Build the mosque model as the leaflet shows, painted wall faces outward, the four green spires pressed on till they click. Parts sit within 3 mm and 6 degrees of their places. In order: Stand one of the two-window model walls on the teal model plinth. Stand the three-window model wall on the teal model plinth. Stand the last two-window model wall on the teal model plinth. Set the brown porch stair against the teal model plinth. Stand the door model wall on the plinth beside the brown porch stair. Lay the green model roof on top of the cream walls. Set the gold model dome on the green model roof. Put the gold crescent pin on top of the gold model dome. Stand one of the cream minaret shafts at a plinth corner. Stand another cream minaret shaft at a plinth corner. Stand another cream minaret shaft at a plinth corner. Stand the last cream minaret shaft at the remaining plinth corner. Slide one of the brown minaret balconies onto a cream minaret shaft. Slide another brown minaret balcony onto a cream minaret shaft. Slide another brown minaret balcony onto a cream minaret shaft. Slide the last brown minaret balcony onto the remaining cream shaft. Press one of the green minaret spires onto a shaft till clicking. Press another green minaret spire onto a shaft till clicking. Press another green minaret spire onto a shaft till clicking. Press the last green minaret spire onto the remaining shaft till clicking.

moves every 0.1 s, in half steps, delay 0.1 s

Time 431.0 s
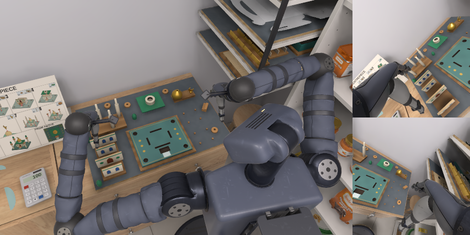C552 R541687412500600500481500598096t515488623i521606624m504606625r487607622l472604602e619646421 L428709396500600500519500402096t515512623i521394624m504394625r487393622l472396602e425709310

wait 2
Li501500500r500511501l500502501
Li502500500m501500500r500542494l502524507
Li502500500m502500500r502563467l506554496
Lr503549448l507560468
Ll505536455
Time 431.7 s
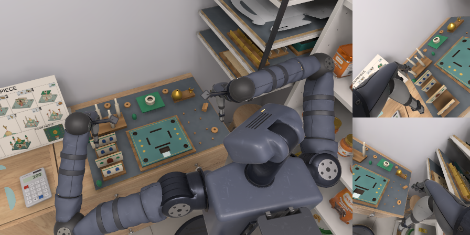C552 R541687412500600500481500598096t515488623i521606624m504606625r487607622l472604602e619646421 L428709396500600500519500402096t515512623i523395624m506394625r490460579l478460585e425709310

Ll501509466
Ll500499485
Lr500500498
R500498500 Lr500499496l500500497
R502492499499504498500
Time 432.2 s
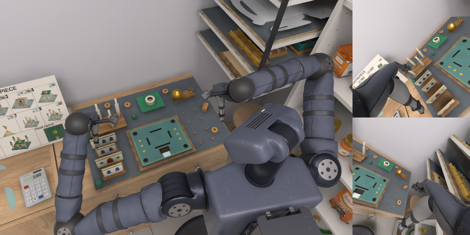C552 R541687412500600500481500598096t515488623i521606624m504606625r487607622l472604602e619646420 L428709396500600500519500402096t515512623i523394624m506394625r490460568l478461560e425709310

R504484498500508496500e498470483 Lr500500498
R505474497500514496500e498450468 Lr500500499
R508462494499520494500e495440458
R510450489499526494500e495432447
R511442486502528495500e493426435
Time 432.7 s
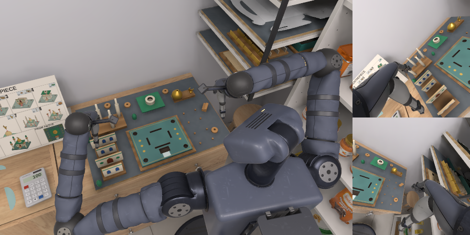C552 R543679411505600499496501600096t515488623i521606624m504606625r487607622l472604602e618633411 L428709396500600500519500402096t515512623i523394624m506394625r490460566l478461559e425709310

R511438481501530497500e496426427
R509436478501532502500e498432421
R508438476502530504500e497440419
R508442474503528505500e498450426
R506452475503522505500e498462436
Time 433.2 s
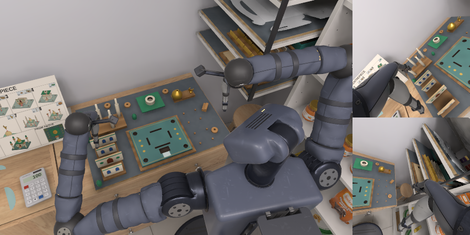C552 R545661404502600500527500596096t515488623i521606624m504606625r487607622l472604602e618616391 L428709396500600500519500402096t515512623i523394624m506394625r490460566l478461559e425709310

R504464480502516504500e499474452
R501478488502510504500e499486470
R500490496e500494487
hold
hold
